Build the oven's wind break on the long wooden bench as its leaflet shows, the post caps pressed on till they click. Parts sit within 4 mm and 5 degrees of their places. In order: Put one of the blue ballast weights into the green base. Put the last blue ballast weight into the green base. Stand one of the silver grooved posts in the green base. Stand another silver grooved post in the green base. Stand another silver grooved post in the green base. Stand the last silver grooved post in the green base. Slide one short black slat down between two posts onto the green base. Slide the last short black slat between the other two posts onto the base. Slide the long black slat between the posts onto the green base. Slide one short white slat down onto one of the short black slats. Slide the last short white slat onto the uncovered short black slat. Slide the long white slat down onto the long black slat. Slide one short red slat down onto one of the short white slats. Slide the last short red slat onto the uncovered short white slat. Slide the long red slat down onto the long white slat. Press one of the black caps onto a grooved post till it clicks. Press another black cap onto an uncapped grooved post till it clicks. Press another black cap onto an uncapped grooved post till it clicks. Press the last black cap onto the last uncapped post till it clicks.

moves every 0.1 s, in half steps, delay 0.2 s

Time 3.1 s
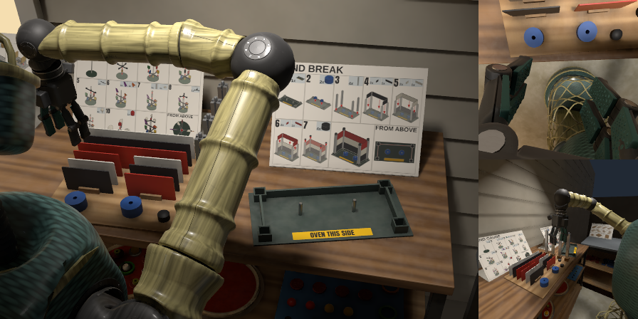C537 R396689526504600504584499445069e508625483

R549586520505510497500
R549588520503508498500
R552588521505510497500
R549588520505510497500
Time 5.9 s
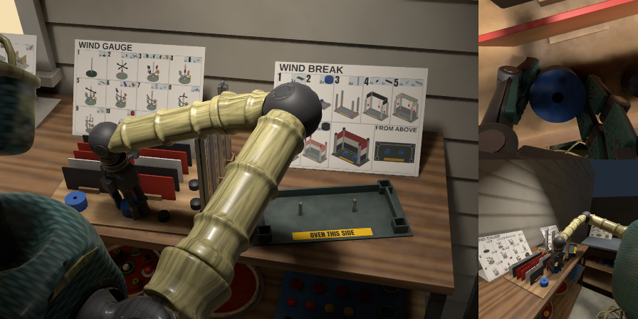C537 R419751534509599510574500433053e520652489

R500500500500500500490
R500500500499500498490
hold
hold
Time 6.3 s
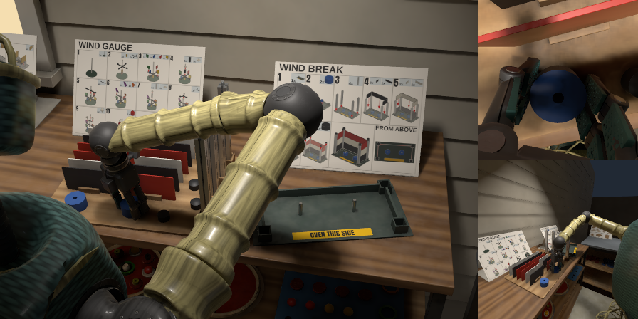C537 R419752534509599510574500433053e520653489

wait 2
R499488498
R499472498
R500442500
R502412499
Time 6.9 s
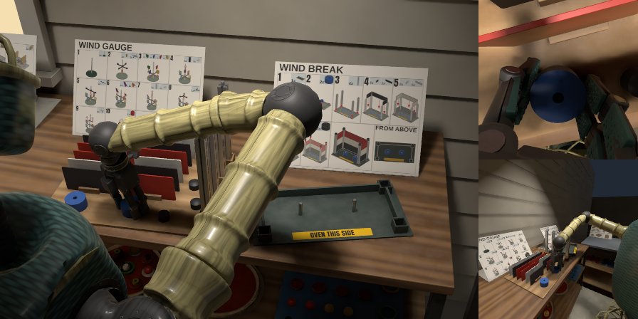C537 R419750534510599509574499433053e520651488

R512396499
R523394499
R540398499
R554402498e548464449
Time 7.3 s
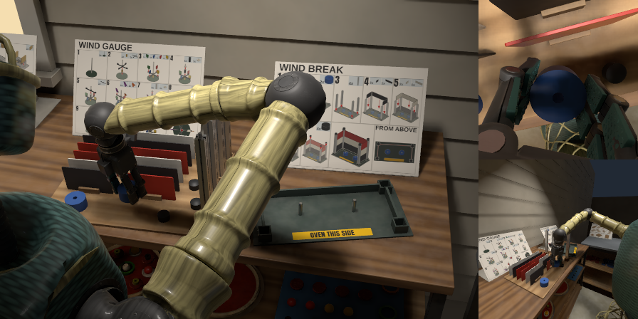C537 R421732534510599510574499433053e523640482

R563406497
R565410497
R567410499
R567408499
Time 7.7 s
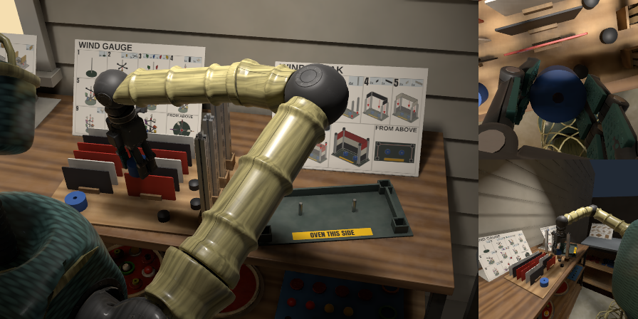C537 R434710534509599510574499433053e533633470

R567408499
R565408497
R567410496
R570414497
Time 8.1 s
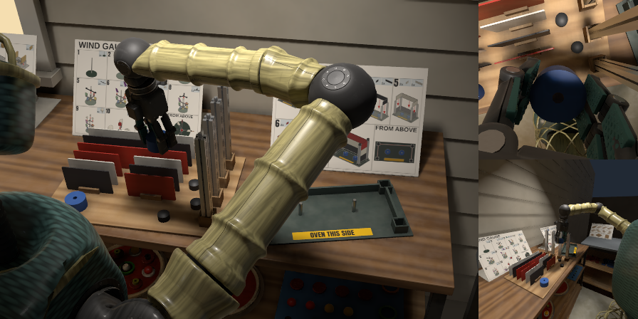C537 R447693533509599510574499433053e541627458

R581428499
R593446498
R604472498e553522443
R608498496
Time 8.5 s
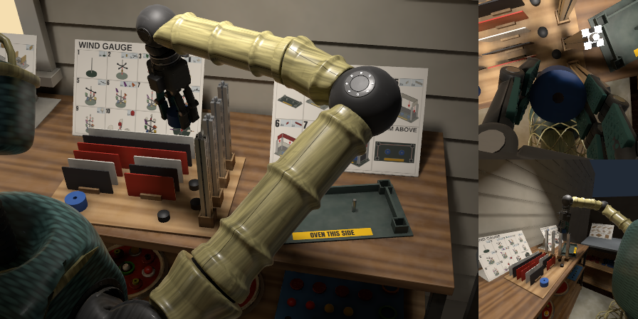C537 R463677533509599509574499433053e549624446

R606522497
R600538498
R594550497
R589558496
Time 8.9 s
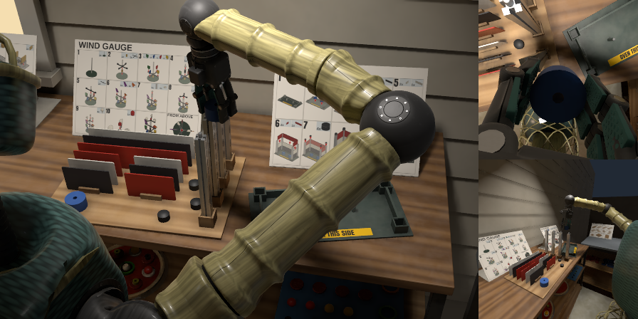C537 R486679532509599509574499433053e561632435

R589560496
R589558496
R589560496
R587558497e534548461
